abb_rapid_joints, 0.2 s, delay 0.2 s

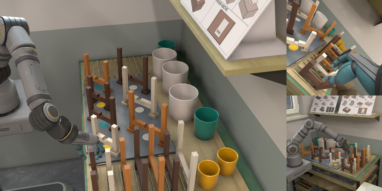R joints 34 35 -34 93 67 56 -100, 383 -371 182, 0 0 -100, 100 -1 0, 24, tips 13 21 104, 20 57 106, 5 57 105. Torso joints 589. Base. Camera 412 -1085 929, 16 79 -59, 98 -20 -1
MoveAbsJ [34.4,35.5,-33.9,93.3,66.8,56.2,-99.9], vmax, fine, tool0;
g_MoveTo 23.8;
Set_thumb [12.7,21.0,104.5];
Set_index [19.9,57.5,105.7];
Set_middle [5.1,57.3,105.0];
Set_torso [588.9];
Set_base [0.0,0.0,0.0];

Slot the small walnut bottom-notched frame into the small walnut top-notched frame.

MoveAbsJ [39.1,45.2,-27.3,94.1,76.3,50.1,-111.5], vmax, fine, tool0;
g_MoveTo 23.6;
Set_thumb [12.8,20.2,104.1];
Set_index [19.9,57.4,105.8];
Set_middle [5.2,57.9,105.0];
Set_base [0.2,0.1,0.0];
